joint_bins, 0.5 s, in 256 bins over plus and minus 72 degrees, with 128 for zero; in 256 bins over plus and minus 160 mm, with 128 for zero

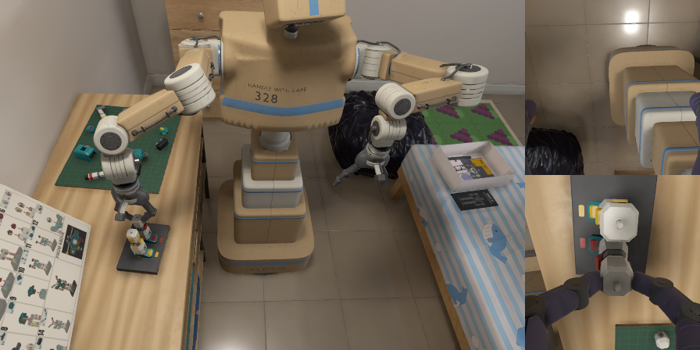R joints 114 -8 116 85 67 23 -69, 434 -438 928, 2 -3 -100, -15 -99 3, 19, tips 0 -15 144, 0 21 146. L joints 115 32 -99 118 -84 19 -95, 346 221 966, 0 0 -100, 0 -100 0, 126, tips 0 75 146, 0 -74 147. Torso joints 467. Base. Camera 943 -171 1784, -61 9 -79, 6 100 7

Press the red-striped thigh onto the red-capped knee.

128 128 128 129 128 128 128 70 128 95 143 128 173 153 128 128 128 129 128 128 128 255 128 128 128 128 128 128 128 128 128 128
